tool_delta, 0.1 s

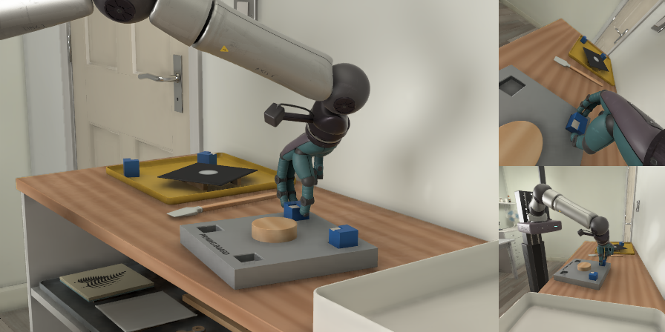R 78 362 1323, -2 100 2, -39 -2 92, 40, tips 15 19 124, 24 74 125, 7 74 125, -10 40 66, -21 39 59. Base. Camera 419, 0 22 98, 100 0 0

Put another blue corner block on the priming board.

R500516466500500503501t500500500i500500500m500499500r500500500l500500500
